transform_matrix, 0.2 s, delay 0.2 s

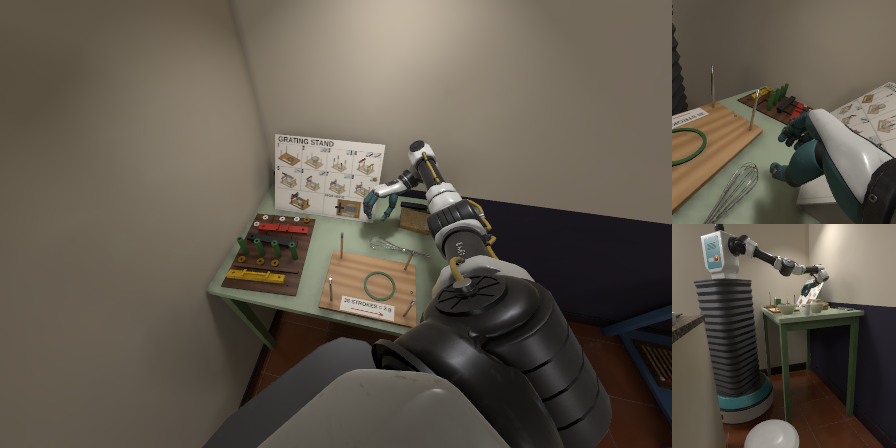R 403 -475 981, -14 45 -88, 56 77 30, 34, tips 15 22 124, 21 71 126, 5 71 125, -13 71 122, -28 74 109. Base. Head -36 49. Camera 55 -52 1548, 53 -38 -75, -59 -81 0
matrix: -0.816 0.559 -0.144 0.403 0.451 0.773 0.447 -0.475 0.361 0.300 -0.883 0.981; gripper: 0.034; thumb: 0.015 0.022 0.124; index: 0.021 0.071 0.126; middle: 0.005 0.071 0.125; ring: -0.013 0.071 0.122; little: -0.028 0.074 0.109
base: 0.000 0.000 0.000
head: -0.626 0.851

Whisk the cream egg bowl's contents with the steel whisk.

matrix: -0.905 0.414 -0.095 0.386 0.359 0.866 0.348 -0.480 0.226 0.281 -0.933 0.989; gripper: 0.035
base: 0.000 0.000 0.001
